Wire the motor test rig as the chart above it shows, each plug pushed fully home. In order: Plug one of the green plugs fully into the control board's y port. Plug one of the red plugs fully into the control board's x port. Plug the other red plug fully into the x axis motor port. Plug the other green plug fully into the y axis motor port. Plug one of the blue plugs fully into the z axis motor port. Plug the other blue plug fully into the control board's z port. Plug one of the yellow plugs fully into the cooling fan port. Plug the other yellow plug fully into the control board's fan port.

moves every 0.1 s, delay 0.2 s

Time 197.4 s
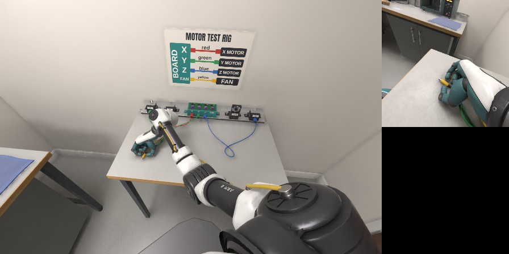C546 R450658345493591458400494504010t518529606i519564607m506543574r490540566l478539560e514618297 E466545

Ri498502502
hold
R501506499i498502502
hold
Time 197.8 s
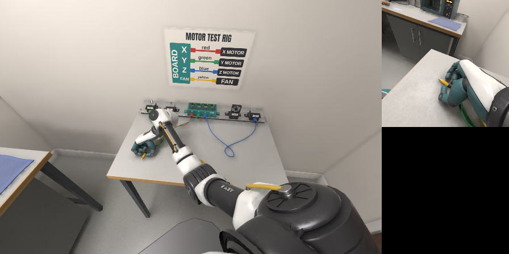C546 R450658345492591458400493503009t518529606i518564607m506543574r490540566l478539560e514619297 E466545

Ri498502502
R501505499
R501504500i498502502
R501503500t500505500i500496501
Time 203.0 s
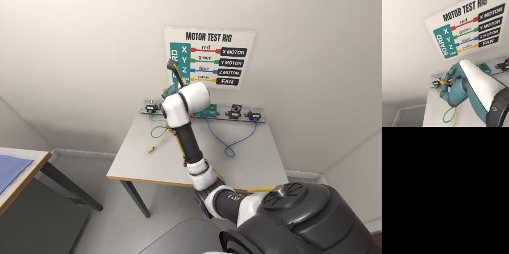C547 R478588374424556534541500591001t517535606i518556608m506545563r490543556l478541551e522625289 E466545

hold
hold
R502489500501503501500
R505479501502506502500
R507468501502509502500
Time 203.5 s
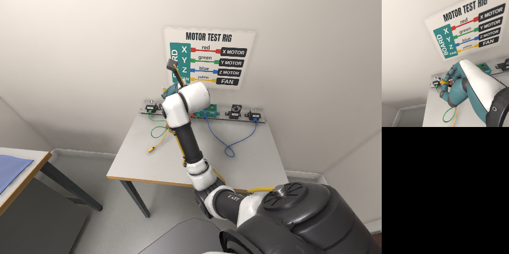C547 R478588374424556534541500591001t517535606i518556608m506545563r490543556l478541551e522625289 E466545

R509462501502511502500
R509459501502512503500
R509459502502512503500
R510459502503512503500
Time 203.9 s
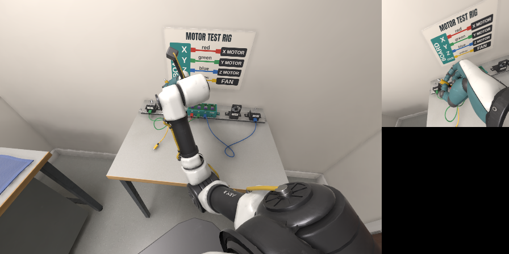C547 R481578376427553543550500586001t517535606i518556608m506545563r490543556l478541551e516621293 E466545

R510459501503512503500
R511462499503511503500
R511463498502511503500t501507497r500500499
R511465498503511502500t500504498i501495497
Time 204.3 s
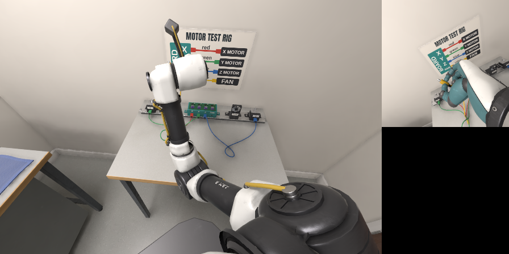C547 R485562377433548556564499577001t517535606i518556608m506545563r490543556l478541551e506613299 E466545

R511466498503510502500m500500501r500499500l501500500
R512467497503510502500r500499501l501500501
R513467497503510502500
R512466497503510502500m500500501
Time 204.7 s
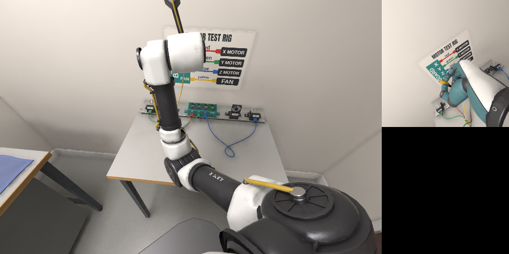C547 R490549378440544567574499567001t517535606i518556608m506545563r490543556l478541551e499604304 E466545

R511468497503509502500r500500501
R510472496503508502500
R508478497502507502500t501505498i501494497
R504486498t501504498i501496497
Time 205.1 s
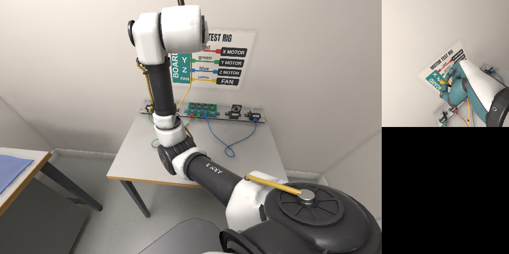C547 R496536378448540576583500556001t517534606i518556608m506544564r490542557l478541552e495594308 E466545

R501493498
hold
R500498498m500500501
hold
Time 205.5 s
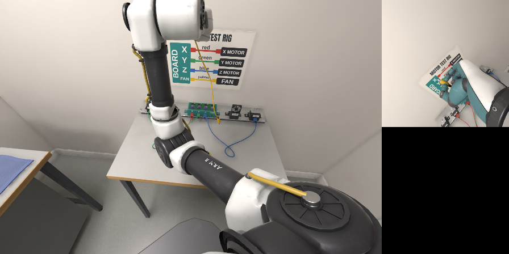C547 R498530378453538580586500551001t517534606i519556608m506545564r490542558l478541552e493590310 E466545

hold
hold
hold
hold
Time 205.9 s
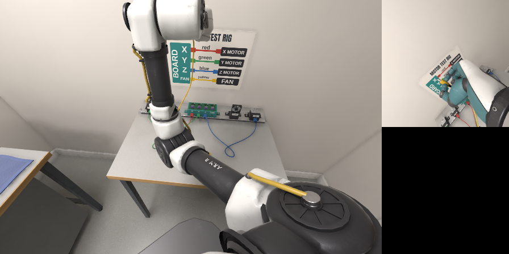C547 R498530378452537580586500551001t518534606i519556608m506544565r490542558l478541552e493590310 E466545

hold
hold
hold
hold
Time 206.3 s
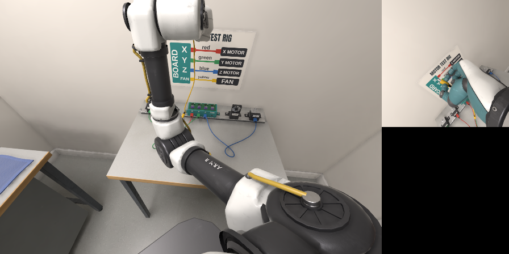C547 R498530378452537580586500551001t518534606i519556608m506544565r490542558l478541552e493590310 E466545

hold
hold
hold
hold
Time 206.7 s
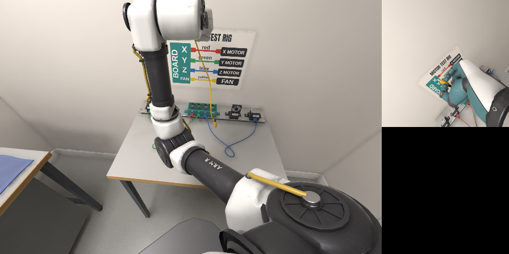C547 R498530378452537580586500551001t518534606i519556608m506544565r490542558l478541552e493590310 E466545

hold
hold
hold
hold
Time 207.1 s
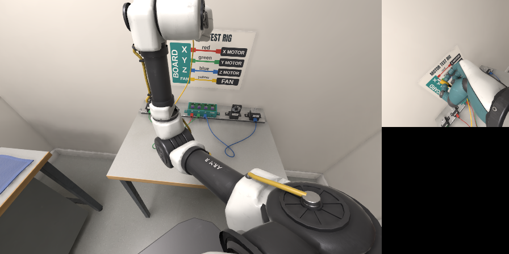C547 R498530378452537580586500551001t518534606i519556608m506544565r490542558l478541552e493590310 E466545

hold
hold
hold
hold
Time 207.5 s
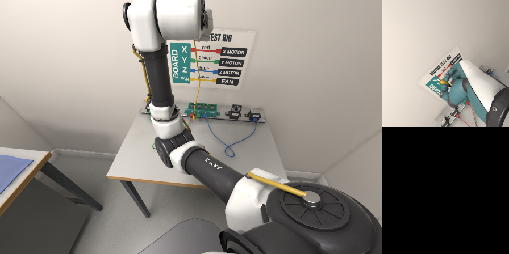C547 R498530378452537580586500551001t518534606i519556608m506544565r490542558l478541552e493590310 E466545

hold
hold
hold
hold
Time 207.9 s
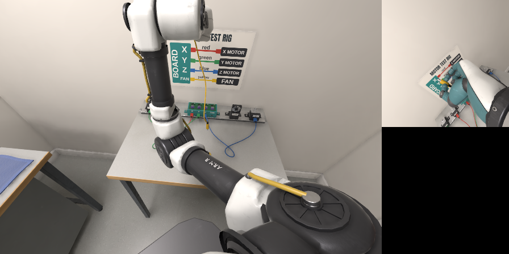C547 R498530378452537580586500551001t518534606i519556608m506544565r490542558l478541552e493590310 E466545

hold
hold
hold
hold
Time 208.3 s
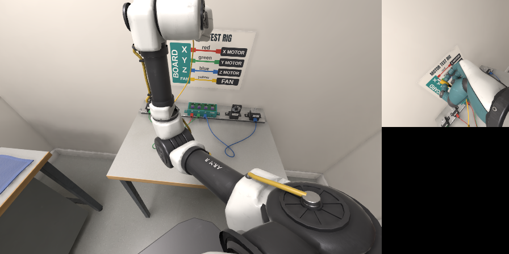C547 R498530378452537580586500551001t518534606i519556608m506544565r490542558l478541552e493590310 E466545

hold
hold
hold
hold
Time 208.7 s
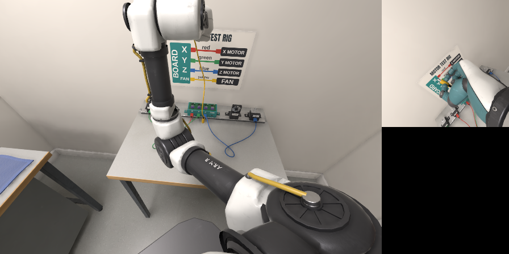C547 R498530378452537580586500551001t518534606i519556608m506544565r490542558l478541552e493590310 E466545

hold
hold
hold
hold
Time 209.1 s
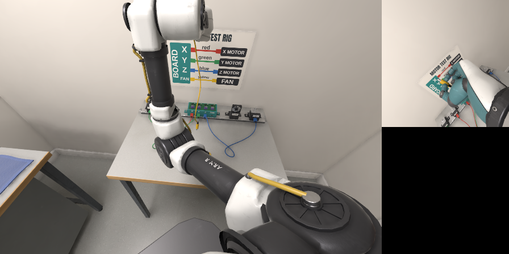C547 R498530378452537580586500551001t518534606i519556608m506544565r490542558l478541552e493590310 E466545

hold
hold
hold
hold
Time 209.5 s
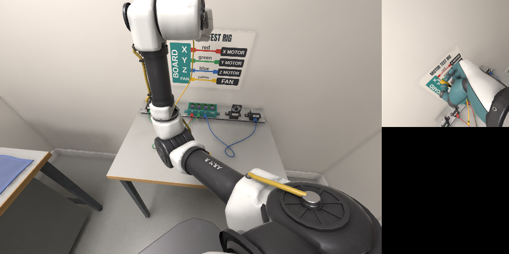C547 R498530378452537580586500551001t518534606i519556608m506544565r490542558l478541552e493590310 E466545

hold
R501507491499502499500
R503516483498504499500
R505527475497506498500
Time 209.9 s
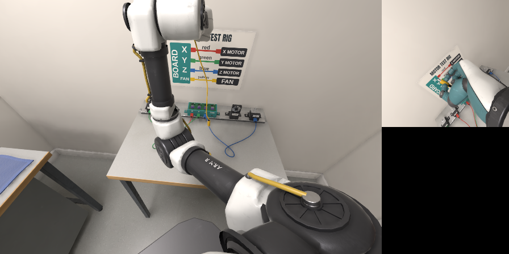C547 R498530378452537580586500551001t518534606i519556608m506544565r490542558l478541552e493590310 E466545

R506531471496508498500t500504498l500499501
R507536470495509498500i501496498
R509537471495509498500t500505498i501495498
R512539476495508498500i501494498m500500499r500500499l500501499
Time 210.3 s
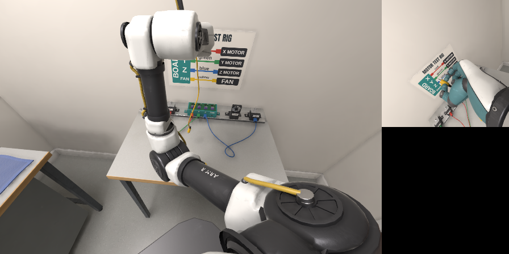C547 R500540370459541581589500545001t518534606i519556608m506544565r490542558l478541552e490597301 E466545

R515538481494507498500t500506497i501493497m500500498
R518539488494507498500i501494497r500501498
R520538492494507498500t500504498i500496497r500501499
R521539495494507498500m500500501r500500501
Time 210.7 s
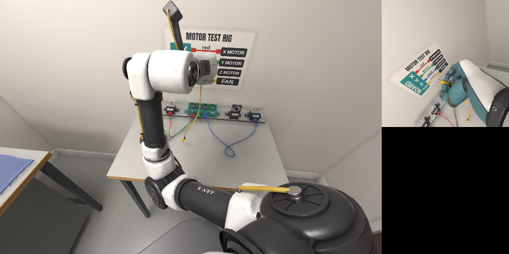C546 R506556361470548582594500535001t517534606i519556609m506545564r490542557l478541552e489608289 E466545

R522537496494506499500m500500502l501499501
R522538497494506499500i501496498
R523537498493506498500
R524538501493506498500m500500501
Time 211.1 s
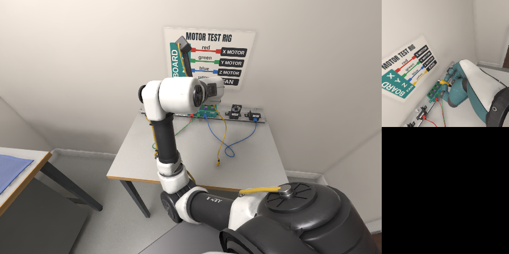C546 R514572359478555581597500526001t517534606i518556608m506544564r490543557l478541552e501619284 E466545

R525537504494506499500
R527538507494506499500
R528538509494506499500i501495497
R528538511494506499500t501505498m500500499l500501500
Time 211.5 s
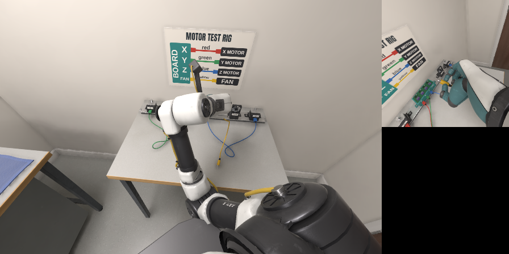C546 R524588360486562577598500518001t517534606i519556609m506544566r490542558l479541553e519628282 E466545

R528538512494506500500t501506498i501494497m500500498r500500499l500501499
R529537513494506500500t501506497i501493496
R529536513494506499500t501507497m500501498r499501498
R528536514494506499500i501492495l500500499
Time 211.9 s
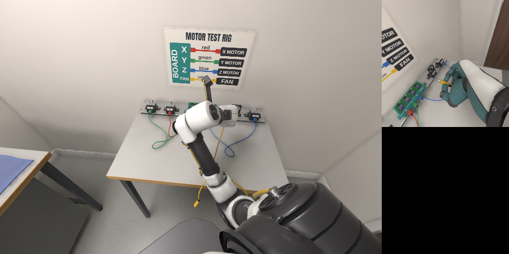C546 R535604365492568573600500510001t517535606i519556608m506544565r490542558l478541552e543630282 E466545

R527536515492505500500
R527535518488505500500
R526533519484504500500
R526532521482504501500
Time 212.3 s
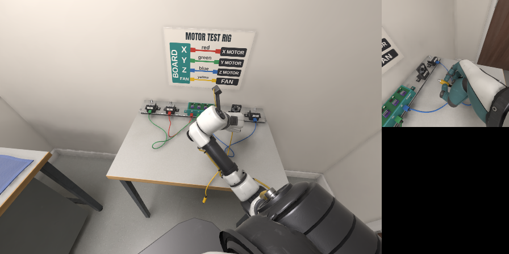C546 R547620371498574567600500502001t517535606i519556608m506545563r489543556l478542551e561627284 E466545

R525532522481504501500
R523530523482504501500
R520529523484503501500
R514526522490502500500
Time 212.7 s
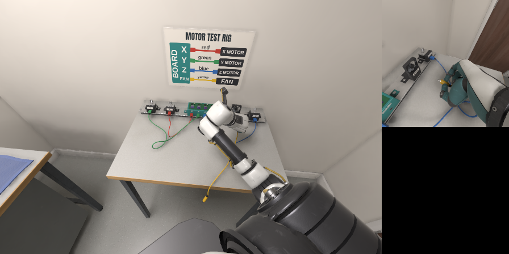C547 R557632378501586551600501497001t517535606i519556608m506545563r489543556l478542551e568620291 E466545

R508522520496501500500
R502517516
R501512513
R500506507i501494497
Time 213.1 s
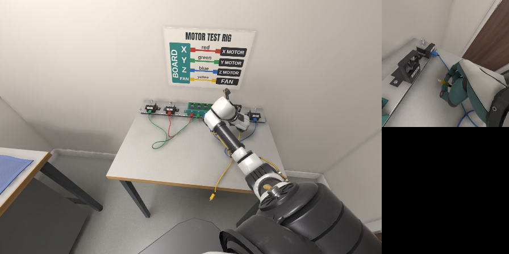C547 R564646387502594533600500492001t517535606i519556608m506545563r489543556l478542551e563618298 E466545

Rt500504498i501496498
Rm500499501r500499501l501500501
Rm500499502
Rr500499502l501499502
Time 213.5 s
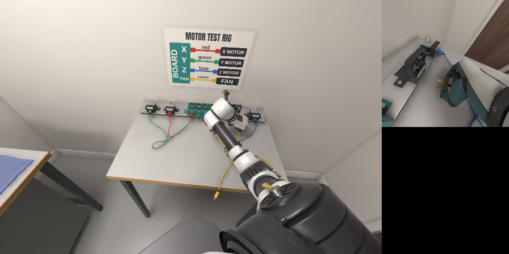C547 R564650391502594534600500492001t517535606i519556608m506545563r489543556l478542551e560618300 E466545

Rm500500502
hold
hold
hold
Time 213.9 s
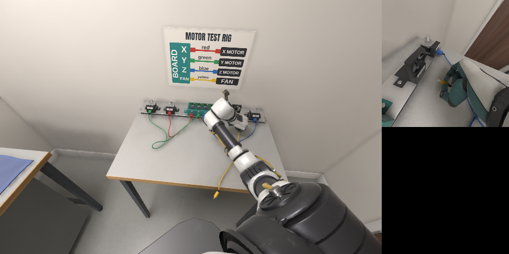C547 R564649391502594534600500493001t517534606i519556608m506544565r490542558l478541553e560618300 E466545

hold
hold
hold
R500499507497500500500
R501500516494500500500
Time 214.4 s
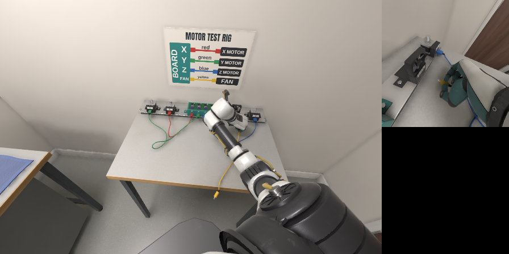C547 R564649391502594534600500493001t517534606i519556608m506544566r490542558l478541553e560618300 E466545

R501501522493501501500
R501502520493501501500
R501501515495500500500
R501499509
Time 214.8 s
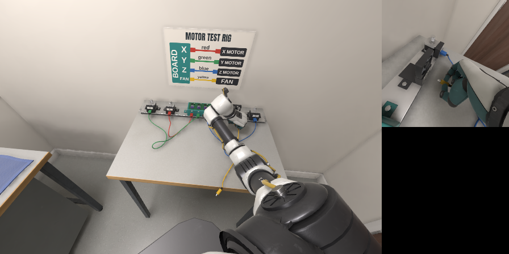C547 R565650396502596528600500492001t517534606i519556608m506544566r490542558l478541553e554614306 E466545

R500498503
hold
R500498499
hold
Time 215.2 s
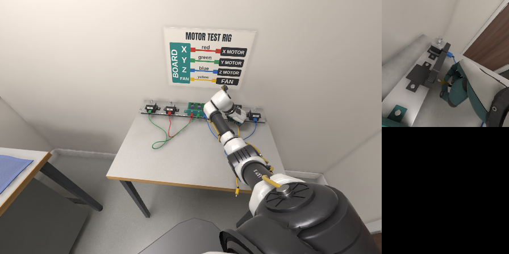C547 R565651400502597523600500492001t517534606i519556608m506544566r490542558l478541553e549611311 E466545

hold
hold
R500498499
R500499500
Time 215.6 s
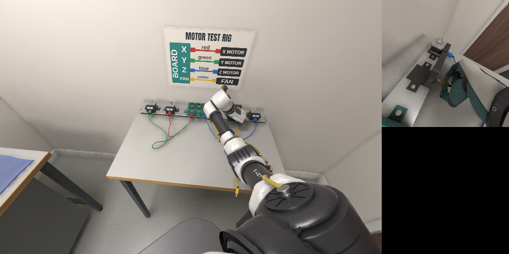C547 R565651401502597523600500492001t517534606i519556608m506544566r490542558l478541553e549611311 E466545

R500499502
R500498502m500500499r500500499l500501499
R500497503
R500497503
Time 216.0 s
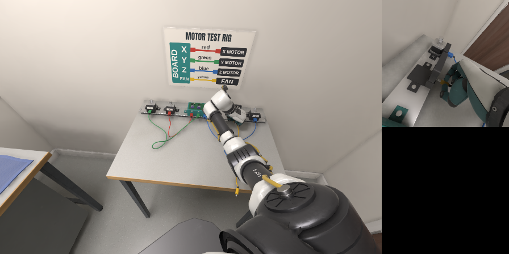C547 R565652401502597523600500492001t517534606i519556608m506544566r490542558l478541553e548610311 E466545

R500498503
R501498502
R500498502t501505498i501495497
Rt502506498i501494497m500500499r500501499
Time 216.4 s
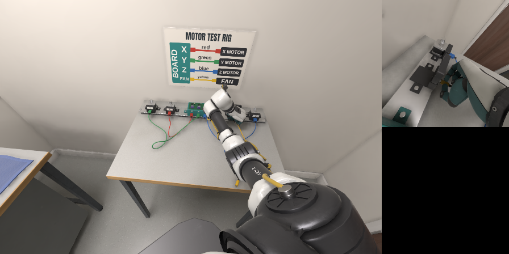C547 R565651403502597523600500492001t517534606i519556609m506544565r490542557l478541552e547609313 E466545

Rt502506497i501493496l500500499
Rt502507497
Rt502508496i501492495m500501499
Rt503509496i502491495r500500499
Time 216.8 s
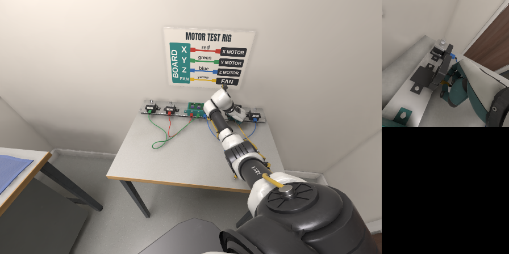C547 R565652404502597523600500492001t516535606i519556609m506544564r490543557l478541552e546608314 E466545

R500498502
hold
R500497502
hold
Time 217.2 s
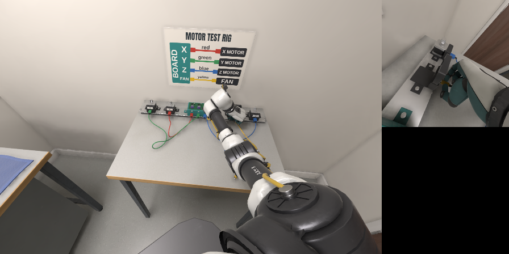C547 R565652404502597523600500492001t516535606i519556609m506545563r490543556l478541551e546608314 E466545

hold
R500497502t503511495i502489493
R499497503t503512494i502488492
R499497504
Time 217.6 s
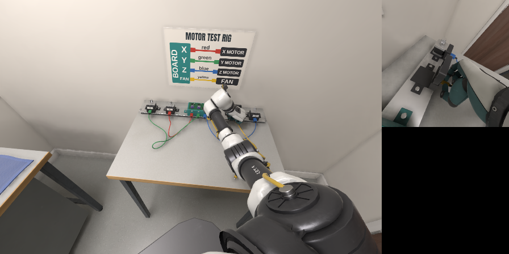C546 R566652404502597523600500492001t516535606i519556609m506545563r490543556l478541551e546608314 E466545

R499496504t504512494i500487492
R500497503
R500497503
R499497504
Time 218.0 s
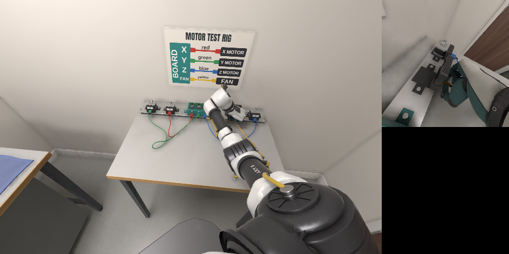C546 R565652405502597523600500492001t515535606i518556609m506545563r490543556l478541551e545607315 E466545

R499497503
R500498500
R500498497t504509496i502490494
Rt501503498i500497498
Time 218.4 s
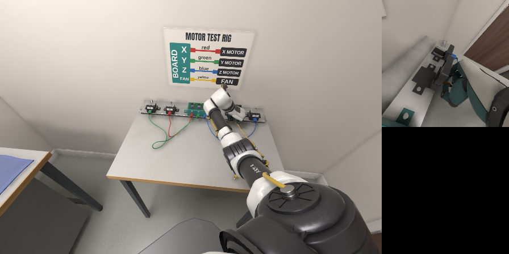C546 R565652405502597523600500492000t515535606i519556609m506545563r490543556l478541551e545607315 E466545

Rt499499500i500501500
Rt499497500i500504500
Rt500495500i500505500
R500499498t501492502i499509499m500499505r500500503l501499504
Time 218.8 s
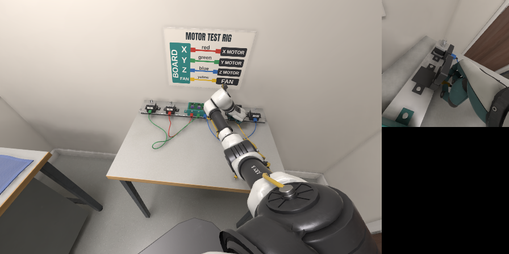C547 R565651404502597524600500492001t515535606i518556609m506545563r490543556l478541551e546608314 E466545

Rt502496500i499506499m500498507r500499504l500499503
Rt502500500i499503499m500498507r500498507l501498506
Rm500500506r500499504l500500503
R499499494502500500500m500500504r500501503l500501503
